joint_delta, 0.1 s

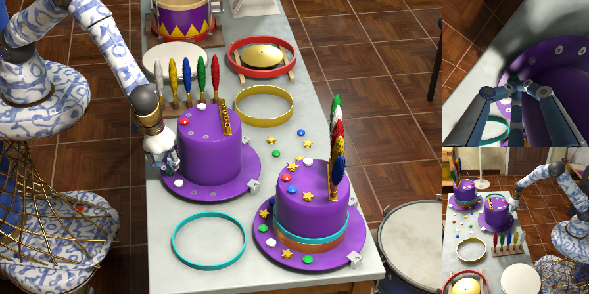R joints 19 43 -10 98 28 36 -78, 543 -189 53, 18 10 -98, 84 50 20, 0, tips 0 -3 145, 7 5 147, -5 6 148. Torso joints 498. Base. Camera 952 -1513 1260, -15 76 -64, 98 17 -2

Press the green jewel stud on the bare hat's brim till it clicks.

R503517506496504489496566t500539463i456473439m545471435 T499 B500500500
